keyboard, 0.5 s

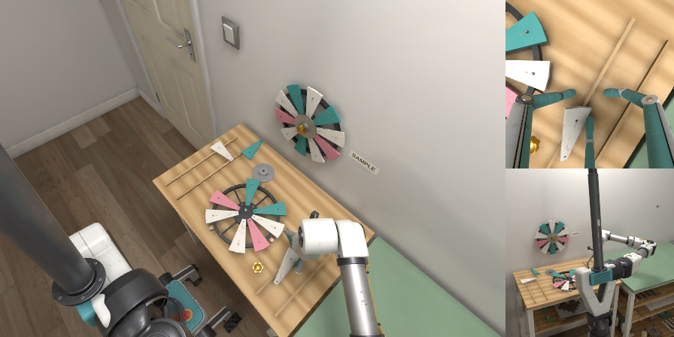R 161 849 242, 5 99 16, 67 8 -73, 58, tips 0 -35 200, 31 18 200, -30 18 199. Camera 867, 0 83 56, 100 -1 0

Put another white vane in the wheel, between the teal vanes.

> a2 r20 s3 i1 q10
